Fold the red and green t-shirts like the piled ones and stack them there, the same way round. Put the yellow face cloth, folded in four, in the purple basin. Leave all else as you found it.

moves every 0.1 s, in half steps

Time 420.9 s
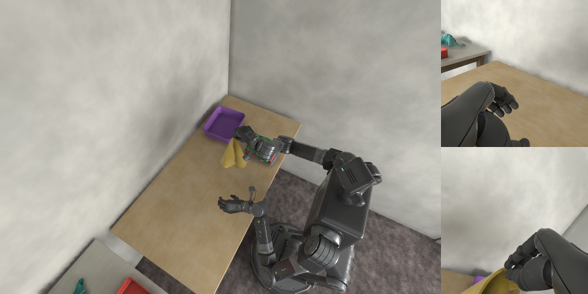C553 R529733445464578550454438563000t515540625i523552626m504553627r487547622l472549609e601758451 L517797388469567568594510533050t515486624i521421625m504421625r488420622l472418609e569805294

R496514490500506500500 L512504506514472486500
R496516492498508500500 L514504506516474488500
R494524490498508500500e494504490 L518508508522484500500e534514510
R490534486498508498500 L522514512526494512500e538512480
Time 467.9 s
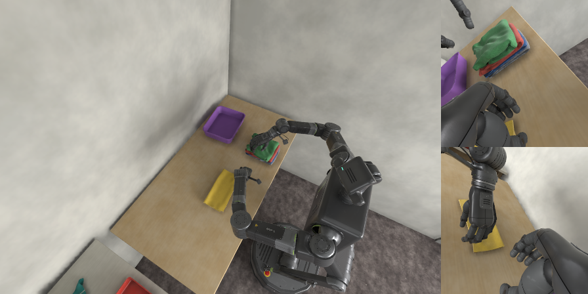C553 R568791464484599496405483475045t515517624i521576625m504576625r487577622l473579609e675760474 L550821428498600495457495410032t515477624i521430626m504429625r488429622l473427609e531754335

hold
hold
B504499500
B514498500
B527496500
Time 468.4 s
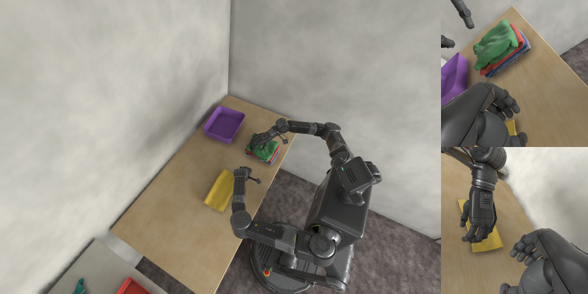C553 R567790465483599496405483475045t515517624i521576625m504576625r487577622l473579609e673760476 L549821429497600495457495410032t515477624i521430626m504429625r488429622l473427609e529754336

B539494501
B548492501
B549492501
B545493500
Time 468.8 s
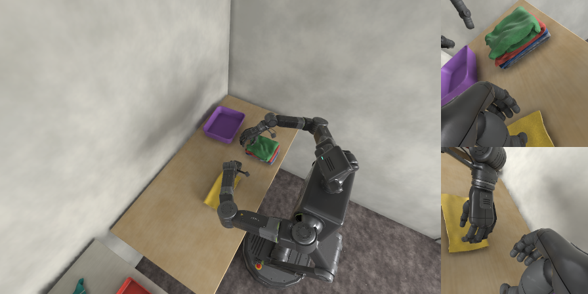C553 R551791478484599496405483475045t515517624i521576625m504576625r487577622l473579609e657760488 L532822442498600495457495410032t515477624i521430626m504429625r488429622l473427609e514754348

B535495500
B523497500
hold
hold
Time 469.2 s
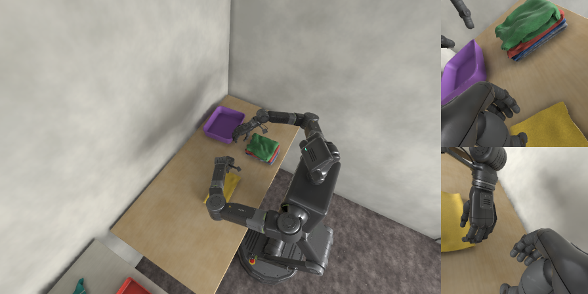C553 R542791485484599496405483475045t515517624i521576625m504576625r487577622l473579609e650759495 L523822449498600495457495410032t515477624i521430626m504429625r488429622l473427609e505753354

R506494496500500500500
R500498500
L494502502500500500500
hold
